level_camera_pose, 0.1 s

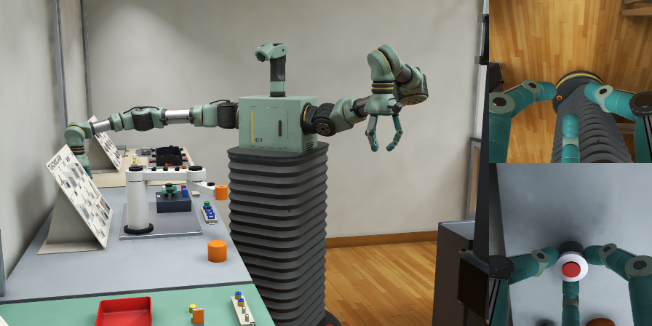R -694 498 2126, 0 100 0, 98 0 -20, 28, tips 0 -22 146, 20 12 146, -18 11 146. L 386 223 1473, 0 100 0, -74 0 -68, 34, tips 0 25 147, 22 -13 147, -21 -12 147. Base. Camera 522, 0 18 98, 100 1 0
R326624782500600500598500480028t500500500i500500500m500500500 L596556618500600500426500432034t500500500i500500500m500500500 B500500500

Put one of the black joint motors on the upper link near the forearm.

R326624782500600500598500480013t500513494i483490491m516490491 L597556618500600500426500432034t500501501
